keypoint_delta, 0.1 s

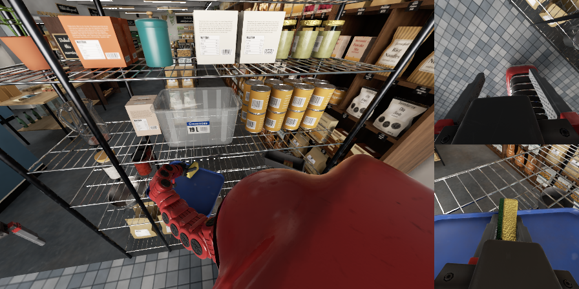R -154 686 625, 42 58 70, 86 0 -52, 28. L -557 501 121, 0 100 0, 60 0 80, 80. Camera 748, 0 62 78, 100 0 0

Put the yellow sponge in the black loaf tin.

R511487490500483511495483519 L500500500500500499500500499
